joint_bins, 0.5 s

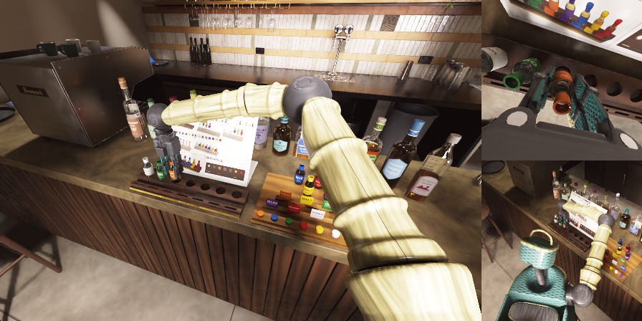R joints 107 14 65 77 112 75 -88, 845 61 89, -1 0 -100, -57 -82 1, 35. Torso joints 672. Base. Head -16 36. Camera 135 -24 616, 78 -22 -59, -27 -96 0

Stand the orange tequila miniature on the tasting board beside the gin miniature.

126 128 127 128 127 126 129 55 128 128 128 128 128 128
